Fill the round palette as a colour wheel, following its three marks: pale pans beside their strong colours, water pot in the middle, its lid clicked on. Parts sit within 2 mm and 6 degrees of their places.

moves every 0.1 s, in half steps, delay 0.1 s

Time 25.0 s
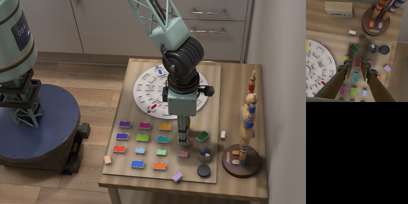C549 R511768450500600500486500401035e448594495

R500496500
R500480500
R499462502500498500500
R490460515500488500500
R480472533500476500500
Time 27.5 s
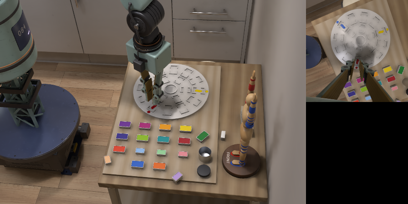C549 R486763490500600500578500438019e444571514

R534480446500540500500
R545484431500552500500
R551490419500560500500
R551494419499562498500
R553498418498562499500
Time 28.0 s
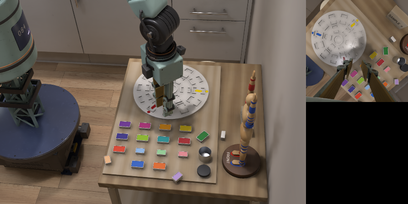C549 R495759475499600501549501413038e443575508

R551500419498560499500
R549506425497556497500
R540510436497550497500
R530512452497536497500
R522516467495524497500
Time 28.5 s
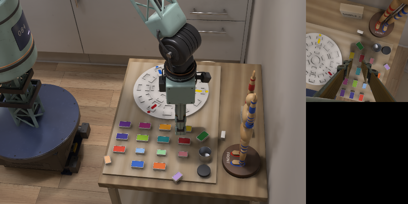C549 R509760453499600502493502400038e445586499

R510518485
R503522497497502497500
R500516500
hold
R501498502
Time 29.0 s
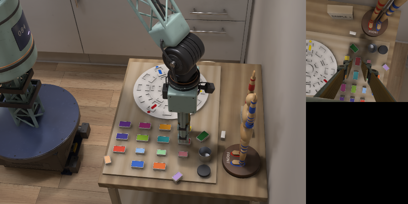C549 R511764450500600500486500401038e447592496

hold
hold
hold
R500510500
R500520500
R500520500
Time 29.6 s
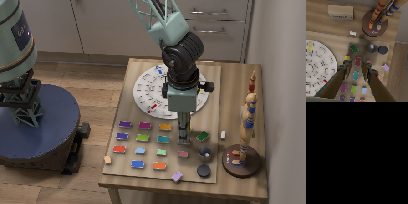C549 R511764451500600500486500401038e447592496

R500512500
R500506500
hold
hold
hold
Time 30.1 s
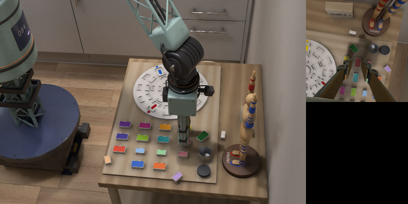C549 R511768451500600500486500401038e448594495

R500500500500500500481
hold
hold
hold
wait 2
R500488500
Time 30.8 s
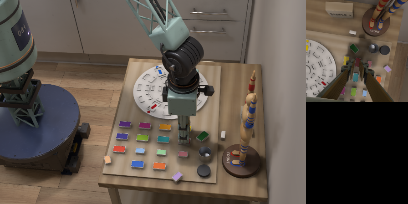C549 R511768450500600500486500401019e448594496

R500470500
R494460508500494500500
R486466523501482502500
R473478543501468502500
R461482561500454500500
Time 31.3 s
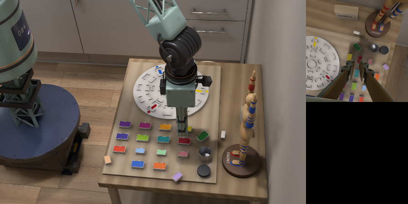C549 R509761454500600500495500400019e446588498

R453484574500444500500
R448486580501438502500
R447494582501438504500
R447496582503438503500
R451502576503442503500
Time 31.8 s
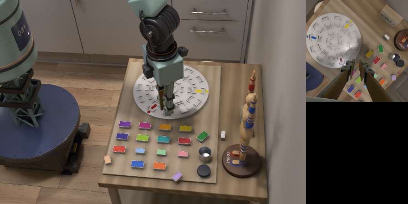C549 R496758474501600499547498412019e442574508

R453506570503446503500
R465510558503456503500
R474512541503470503500
R485516521503484503500
R494520508
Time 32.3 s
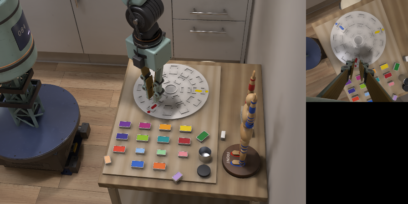C549 R487759489501600499577498436019e442568515

R501520502502498501500
R502516499
R500508500
hold
hold
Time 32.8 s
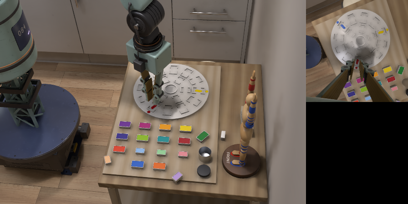C549 R486763490500600500579500439019e444571514

hold
R510492485500512500519
R522482467500526500500
R534480444500542500500
R544484429500552500500
R550490421500560500500
